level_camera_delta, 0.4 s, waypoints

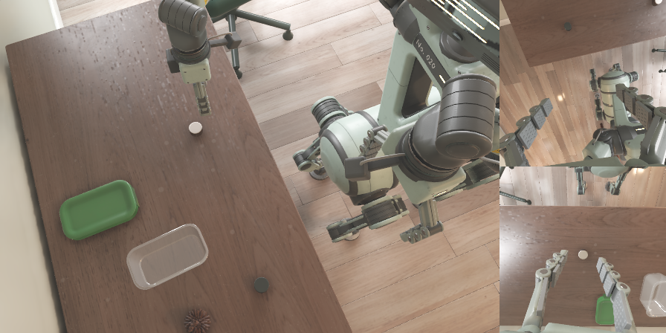R -111 769 462, 1 100 0, 17 0 -99, 60. L 194 584 179, 0 100 0, -37 0 93, 116. Camera 914, -1 93 36, 100 1 0

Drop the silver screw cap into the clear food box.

R468585486500511500500 L500500500500500500500
